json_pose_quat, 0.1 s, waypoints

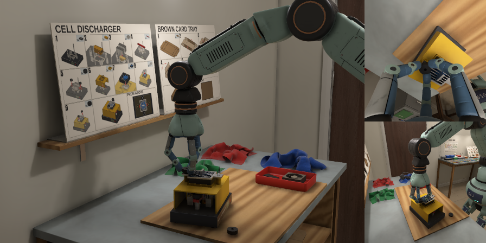R 581 52 136, -1 1 -100, -95 -32 1, 21, tips 0 -18 145, 17 5 146, -14 13 146. Base. Camera -24 1043 495, 52 -83 -20, -85 -53 -1
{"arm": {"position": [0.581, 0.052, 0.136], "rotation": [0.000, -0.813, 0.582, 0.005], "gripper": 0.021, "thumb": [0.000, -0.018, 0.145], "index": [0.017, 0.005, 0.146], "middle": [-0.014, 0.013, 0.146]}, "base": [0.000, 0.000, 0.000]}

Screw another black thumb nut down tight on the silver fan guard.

{"arm": {"position": [0.581, 0.052, 0.138], "rotation": [0.000, -0.809, 0.588, 0.004], "gripper": 0.026, "thumb": [0.000, -0.021, 0.145], "index": [0.019, 0.007, 0.146], "middle": [-0.018, 0.014, 0.146]}}
